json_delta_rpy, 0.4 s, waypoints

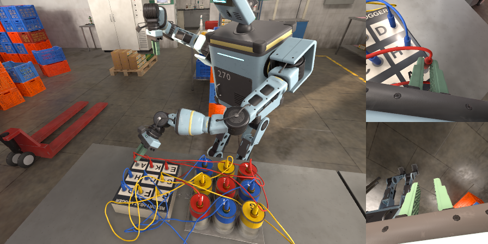R 329 -386 437, 0 0 -100, 0 -100 0, 26. L 688 12 119, 73 -2 -68, -2 -100 1, 12. Base. Camera 820 614 710, -44 -68 -58, -82 57 -4

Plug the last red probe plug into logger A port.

{"right": {"position": {"x": 0.1, "y": 0.1, "z": -0.1}}, "left": {"position": {"x": -0.8, "y": 0.2, "z": -8.3}, "rotation": {"roll": 0.0, "pitch": 0.1, "yaw": 0.0}, "grip": 0.00}, "base": {"forward": 0.0, "left": -0.2, "turn_left": 0.0}}
